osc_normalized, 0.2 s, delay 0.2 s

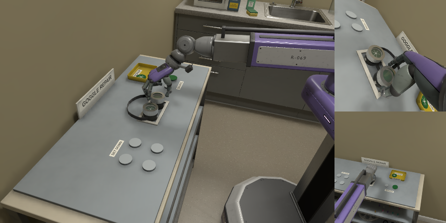R 712 -101 906, -1 -1 -100, 96 28 -1, 64, tips 15 8 122, 24 87 123, 6 88 123, -9 31 78, -18 32 70. Base. Camera 686 752 1467, -2 -80 -60, -100 -2 5

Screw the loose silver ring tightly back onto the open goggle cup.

[0.004, -0.006, -0.002, -0.003, 0.005, 0.617, -0.39, 0.000, 0.000, 0.000, 0.000, 0.000, 0.000, 0.000, 0.000, 0.000, 0.000, 0.000, 0.000, 0.000, 0.000, 0.000, 0.000, 0.000, 0.000]
